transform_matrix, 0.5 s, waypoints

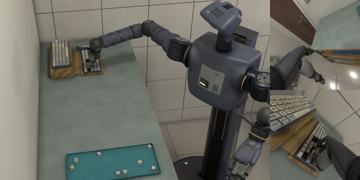R 173 -763 37, 1 0 -100, -54 -84 -1, 4, tips 18 33 106, 18 59 108, 7 45 62, -10 42 56, -22 42 51. L 460 350 223, 0 0 -100, -100 0 0, 96, tips 15 12 123, 21 -106 124, 4 -106 125, -13 -107 122, -28 -104 102. Base. Camera 1396 694 1284, -59 -54 -61, -68 74 1
right matrix: 0.839 -0.544 0.006 0.173 -0.544 -0.839 0.004 -0.763 0.003 -0.006 -1.000 0.037; gripper: 0.004; thumb: 0.018 0.033 0.106; index: 0.018 0.059 0.108; middle: 0.007 0.045 0.062; ring: -0.010 0.042 0.056; little: -0.022 0.042 0.051
left matrix: 0.000 -1.000 0.000 0.460 -1.000 0.000 0.000 0.350 0.000 0.000 -1.000 0.223; gripper: 0.096; thumb: 0.015 0.012 0.123; index: 0.021 -0.106 0.124; middle: 0.004 -0.106 0.125; ring: -0.013 -0.107 0.122; little: -0.028 -0.104 0.102
base: 0.000 0.000 0.000

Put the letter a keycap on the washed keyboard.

right matrix: 0.830 -0.558 0.002 0.170 -0.558 -0.830 0.000 -0.767 0.002 -0.001 -1.000 0.036; gripper: 0.000; thumb: 0.018 0.039 0.103; index: 0.019 0.052 0.105; middle: 0.007 0.044 0.063; ring: -0.011 0.043 0.056
left matrix: 0.000 -1.000 0.000 0.460 -1.000 0.000 0.000 0.351 0.000 0.000 -1.000 0.223
